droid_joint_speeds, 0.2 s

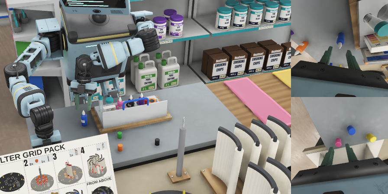R joints 116 38 -89 56 -95 76 -162, 694 -366 54, 20 1 -98, -1 100 1, 37. L joints 135 -10 -102 89 89 -69 71, 435 -170 105, 27 -15 -95, 50 87 0, 45. Torso joints 376. Base. Camera 1914 -425 1142, -78 30 -55, 34 94 2

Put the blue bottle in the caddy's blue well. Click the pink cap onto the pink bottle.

[-0.10, -0.02, -0.01, -0.06, -0.02, -0.10, -0.04, 0.66, -0.09, -0.03, -0.08, 0.01, -0.10, 0.06, 0.06, 0.59, 0.000, 0.000, 0.000, 0.00]
